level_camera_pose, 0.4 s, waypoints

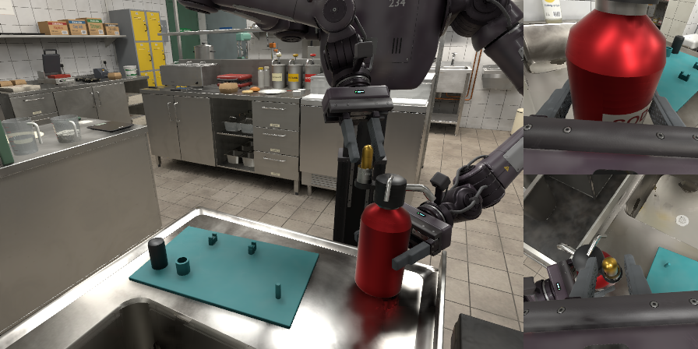R 173 179 521, 7 74 -67, -99 -1 -11, 33. L 204 353 496, -89 17 -43, -43 0 90, 84. Base. Camera 1299, -1 38 93, 100 3 0
R543545380507574433401499489033 L551588374411517457457500590084 B500500500

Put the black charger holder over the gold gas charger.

R538536387508576435401499486033 L551588374411517457457500590060
